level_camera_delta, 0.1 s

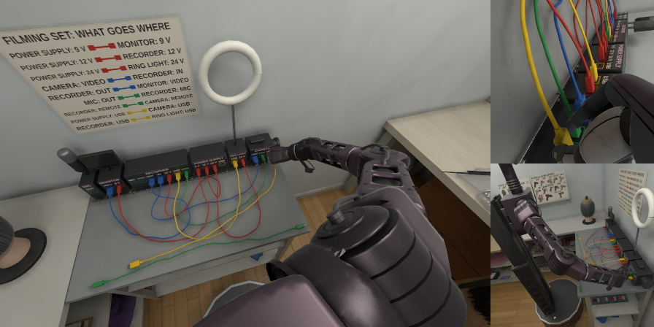R 114 641 520, -19 78 59, -96 -3 -27, 6, tips 11 25 105, 13 51 106, 6 38 53, -9 36 48, -18 35 43. Base. Head -35 52. Camera 701, 0 79 61, 100 0 0

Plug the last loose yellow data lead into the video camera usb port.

R500500500500500500494t502508498i501492498m500500501r500499501l500500500 E500500
